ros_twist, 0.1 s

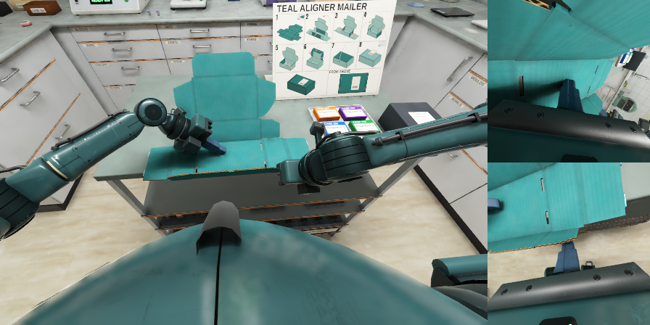R 367 -141 903, 42 18 -89, 8 -98 -16, 0. L 488 25 895, 1 -72 -70, -2 -70 72, 0. Base. Head -5 52. Camera 102 -7 1322, 62 -5 -79, -9 -100 0

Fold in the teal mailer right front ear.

right_twist: {linear: {x: 0.039, y: -0.014, z: 0.030}, angular: {x: 0.00, y: 0.00, z: 0.00}}
right_gripper: {position: 0.000}
left_twist: {linear: {x: 0.000, y: 0.000, z: 0.000}, angular: {x: 0.00, y: 0.00, z: 0.00}}
left_gripper: {position: 0.000}
cmd_vel: {linear: {x: 0.000, y: 0.000}, angular: {z: 0.00}}
head: {pan: 0.00, tilt: 0.00}
